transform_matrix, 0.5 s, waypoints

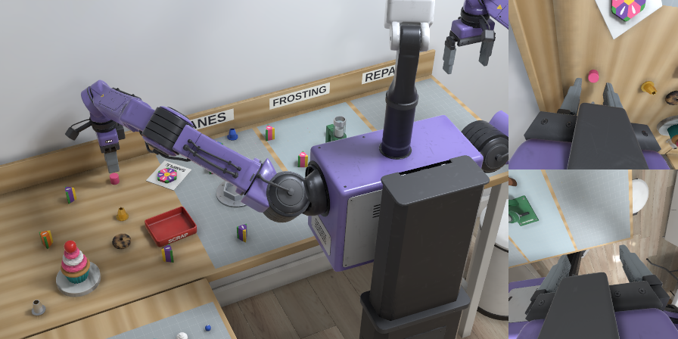R 334 -349 307, 0 0 -100, 0 -100 0, 94. L 556 557 71, 0 0 -100, -100 1 0, 42. Base. Camera -1050 678 1377, 72 -24 -65, -33 -94 -2
right matrix: 1.000 0.000 0.000 0.334 0.000 -1.000 0.001 -0.349 0.000 -0.001 -1.000 0.307; gripper: 0.094
left matrix: -0.013 -1.000 -0.002 0.556 -1.000 0.013 -0.002 0.557 0.002 0.002 -1.000 0.071; gripper: 0.042
base: 0.000 0.000 0.000

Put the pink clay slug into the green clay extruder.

left matrix: -0.013 -1.000 -0.001 0.556 -1.000 0.013 -0.001 0.558 0.001 0.001 -1.000 0.024
